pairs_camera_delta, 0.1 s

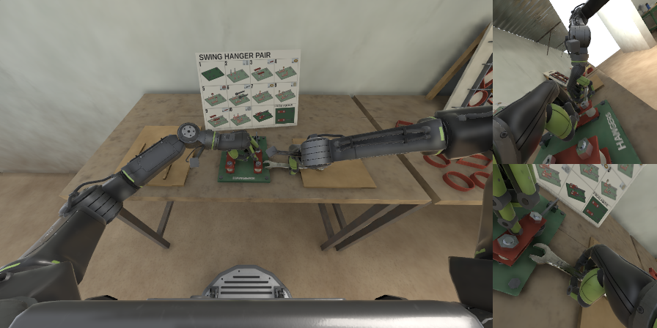R 162 15 602, 1 63 78, 11 -78 62, 3, tips 18 34 106, 19 59 107, 6 44 66, -10 41 58, -21 40 53. L 29 -18 564, 62 50 60, -79 40 48, 0, tips 21 -44 80, 17 -50 125, 6 -44 74, -10 -40 66, -23 -39 60. Base. Head 0 50. Camera 463, 0 -64 -76

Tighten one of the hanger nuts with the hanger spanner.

R: position x=+0 y=-2 z=-2 rotation rx=-0.1 ry=+0.0 rz=+0.0 grip=-3 thumb thumb_x=+2 thumb_y=+16 thumb_z=-9 index index_x=+3 index_y=-18 index_z=-10 middle middle_x=+0 middle_y=+0 middle_z=-2 ring ring_x=+0 ring_y=+1 ring_z=-2 little little_x=+0 little_y=+1 little_z=-1 | L: position x=+1 y=+8 z=+9 rotation rx=-0.3 ry=-0.6 rz=+0.5 thumb thumb_x=+0 thumb_y=+0 thumb_z=+0 index index_x=-2 index_y=-1 index_z=-1 middle middle_x=+0 middle_y=+1 middle_z=+0 ring ring_x=+0 ring_y=+0 ring_z=+0 little little_x=+0 little_y=+0 little_z=+0 | base forward=+0 left=+0 turn_left=+0.0
